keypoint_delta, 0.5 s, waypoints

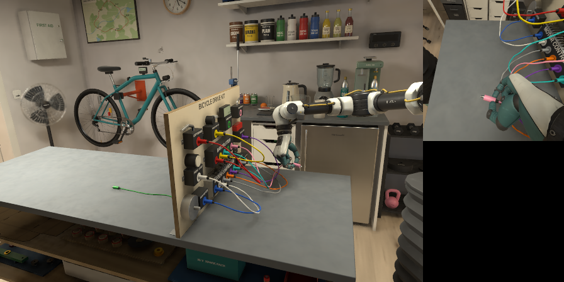R 315 466 1134, 51 86 -8, -72 38 -59, 2, tips 18 34 106, 19 56 108, 7 45 63, -10 43 56, -22 41 51. Base. Camera 560, -2 29 96, 100 5 0

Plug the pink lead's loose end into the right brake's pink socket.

R455460552470515471469512495t500504498i500495498m500499500r499500500l501499501 B500500500
